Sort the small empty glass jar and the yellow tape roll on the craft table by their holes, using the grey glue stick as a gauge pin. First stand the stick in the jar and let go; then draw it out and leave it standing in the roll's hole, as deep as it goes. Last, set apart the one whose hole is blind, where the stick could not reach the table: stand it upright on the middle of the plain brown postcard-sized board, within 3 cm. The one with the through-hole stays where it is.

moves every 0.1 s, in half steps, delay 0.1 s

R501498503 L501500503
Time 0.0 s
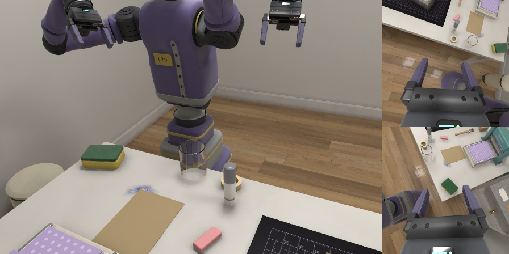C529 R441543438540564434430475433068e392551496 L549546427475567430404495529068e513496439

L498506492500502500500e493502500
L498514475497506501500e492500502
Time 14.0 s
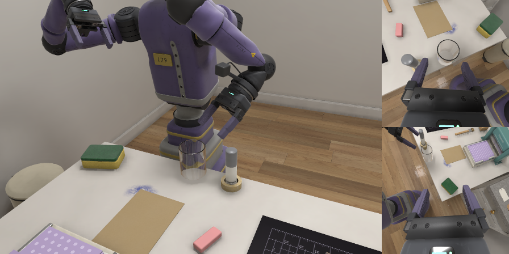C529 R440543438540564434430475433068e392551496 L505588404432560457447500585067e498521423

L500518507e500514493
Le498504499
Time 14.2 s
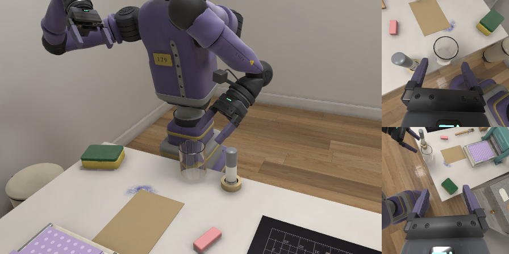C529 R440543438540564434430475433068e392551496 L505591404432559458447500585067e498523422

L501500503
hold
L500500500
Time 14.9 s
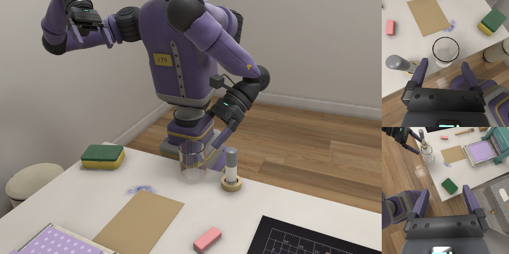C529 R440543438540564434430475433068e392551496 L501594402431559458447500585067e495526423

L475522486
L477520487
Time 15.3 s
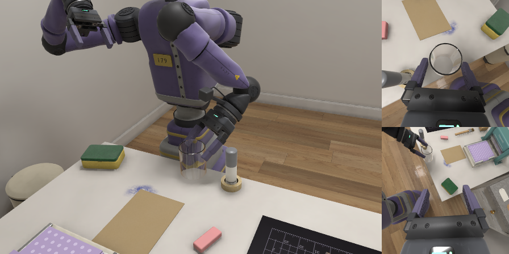C529 R440543438540564434430475433068e392551496 L495599398432560458447500585067e490530424

L487512494
L492508495
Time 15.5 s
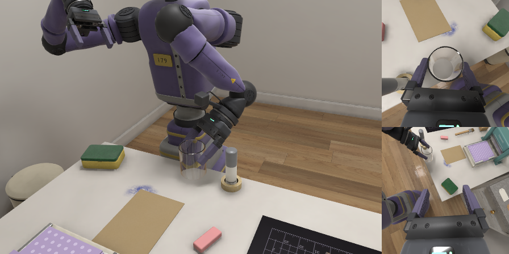C529 R440543438540564434430475433068e392551496 L493600398431559458447500585067e490531424

hold
hold
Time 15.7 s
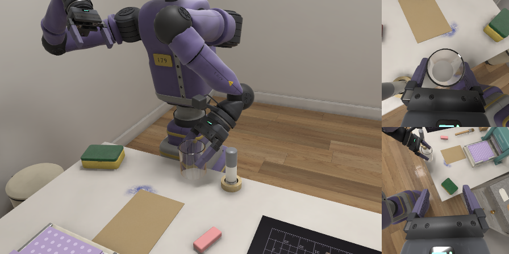C529 R440543438540564434430475433068e392551496 L492601397432560458447500585067e489531424

L502498501500500500460
L502500501500500500460
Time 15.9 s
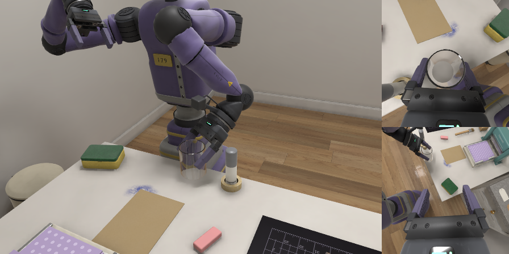C529 R440543438540564434430475433068e392551496 L493601397432560458447500585067e489531425

L502500501500500500460
L502500501500500500490
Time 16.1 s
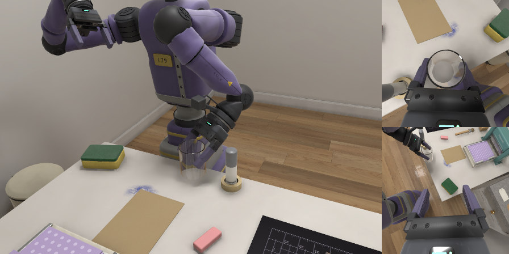C529 R440543438540564434430475433068e392551496 L492601397432560458447499585061e489531425

L502500501500500500490
L502500501500500500490
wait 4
L502480501
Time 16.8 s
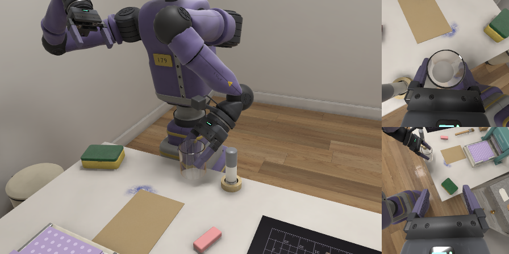C529 R440543438540564434430475433068e392552496 L492601397432560458447499585061e489531425

L500458500
L492438490
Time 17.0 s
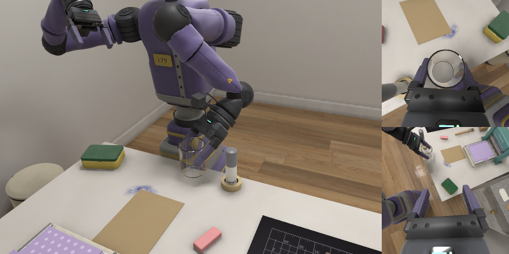C529 R440543438540564434430475433068e392552496 L492595396432560458447499585061e488527426

L484428477
L471444457497498501500e488460530
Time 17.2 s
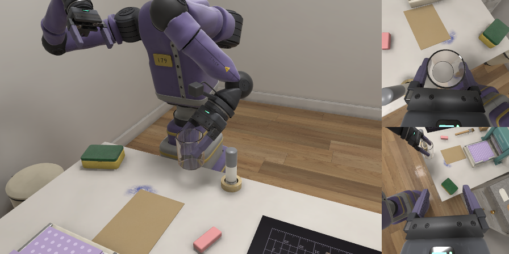C529 R440543438540564434430475433068e392551496 L491589394432560458447499585061e487521430

L458468439497496501500e491482518
L454486432
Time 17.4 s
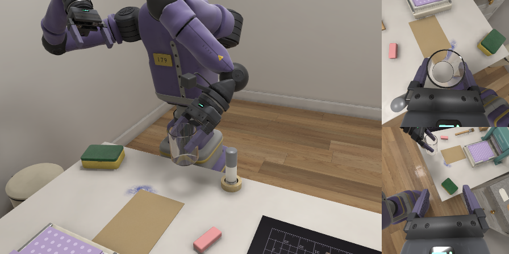C529 R440543438540564434430475433068e392551496 L486585387432560457446500584061e486519433

L450494429500496500500
L450496429
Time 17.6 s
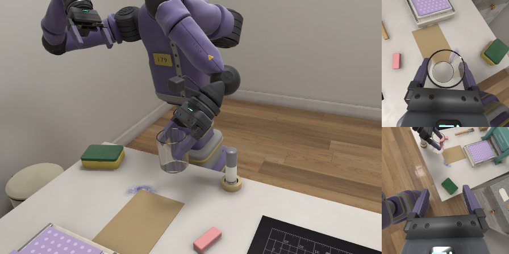C529 R440543438540564434430475433068e392551496 L479585377433560457445500584061e485520433

L452500431499496502500
L452506431
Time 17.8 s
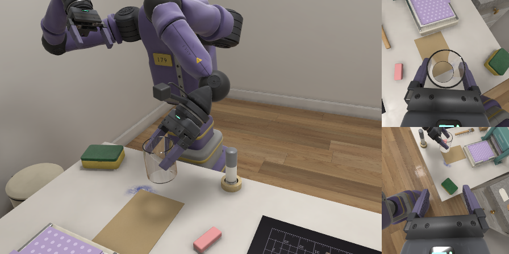C529 R440543438540564434430475433068e392551496 L474585371433560456445499583061e484523432

L456516436e513538473
L467540452499496502500
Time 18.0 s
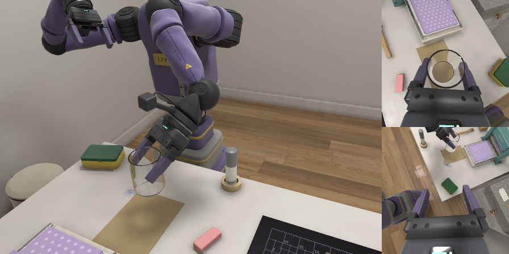C529 R440543438540564434430475433068e392551496 L469587363433560456445500583061e486527429

L481558471
L493556486
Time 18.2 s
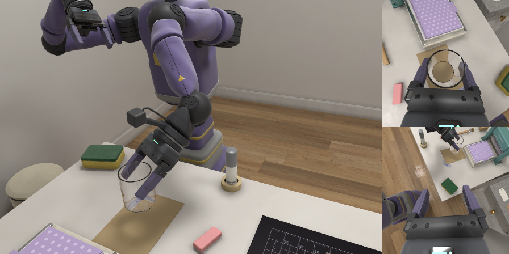C529 R440543438540564434430475433068e392551496 L466593360434560455444499583061e486532426

L499544497e498552492
L502530504e496536499
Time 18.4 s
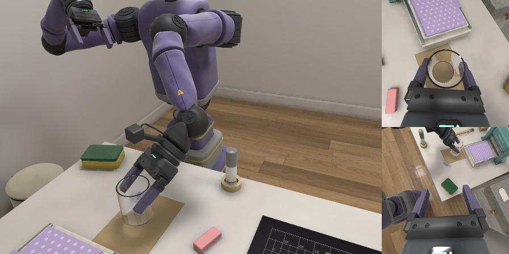C529 R440543438540564434430475433068e392551496 L466598359434559455443499582061e486537425

L502520504
L503510502
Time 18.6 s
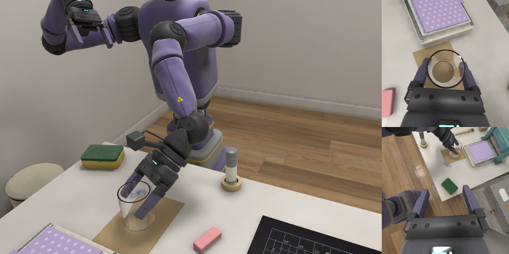C529 R440543438540564434430475433068e392551496 L466601359434559455443499582061e486539425

hold
hold
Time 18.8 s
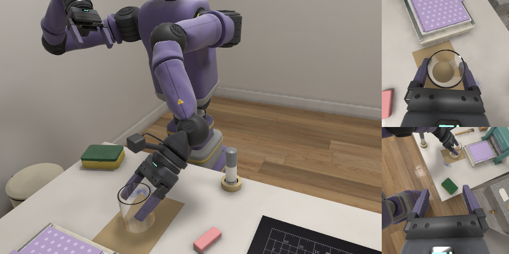C529 R440543438540564434430475433068e392551496 L466601359434559455443500582061e486539425

L503502502500500500514
hold
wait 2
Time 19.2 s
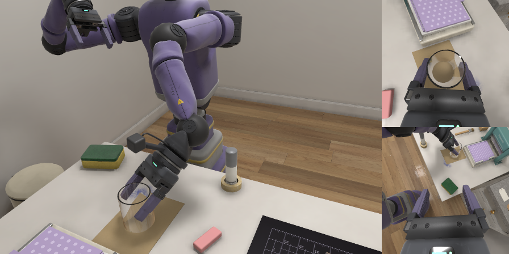C529 R440543438540564434430475433068e392551496 L466601359434559455443500582068e486540425

hold
hold
